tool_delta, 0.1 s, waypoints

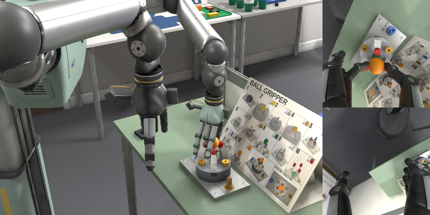R -42 501 792, 0 100 0, 5 0 100, 126, tips 0 -75 145, 23 74 147, 0 74 147, -23 74 147. L 139 754 1191, 0 100 1, 55 0 83, 32, tips 0 26 144, 23 -78 145, 0 -23 146, -23 -84 143. Base. Camera 897, -2 46 89, 100 4 0

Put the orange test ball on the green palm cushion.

R500499500500500500500i500500500 L501500507500500500486t500495498i500499500m500508498r500495497 B500500500
